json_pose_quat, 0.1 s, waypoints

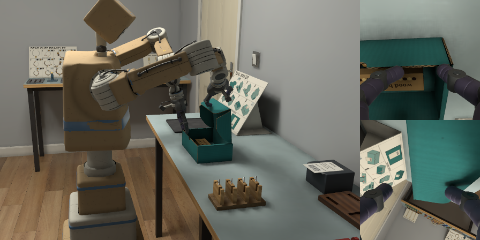R 502 23 235, 30 69 -66, -91 0 -41, 61, tips 0 -40 146, 0 37 146. L 382 108 90, 25 0 -97, 0 100 0, 37, tips 0 28 145, 0 -26 146. Base. Camera -59 -1432 589, 25 93 -27, 97 -26 2
{"right": {"position": [0.502, 0.023, 0.235], "rotation": [0.393, -0.698, 0.587, 0.118], "gripper": 0.061, "thumb": [0.000, -0.040, 0.146], "index": [0.000, 0.037, 0.146]}, "left": {"position": [0.382, 0.108, 0.090], "rotation": [0.126, -0.001, 0.992, 0.000], "gripper": 0.037, "thumb": [0.000, 0.028, 0.145], "index": [0.000, -0.026, 0.146]}, "base": [0.000, 0.000, 0.000]}

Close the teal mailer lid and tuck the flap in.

{"right": {"position": [0.502, 0.023, 0.218], "rotation": [0.320, -0.681, 0.629, 0.196], "gripper": 0.059, "thumb": [0.000, -0.037, 0.146], "index": [0.000, 0.038, 0.146]}, "left": {"position": [0.382, 0.108, 0.085], "rotation": [0.123, 0.005, 0.992, -0.005], "gripper": 0.024, "thumb": [0.000, 0.022, 0.144], "index": [0.000, -0.018, 0.144]}}
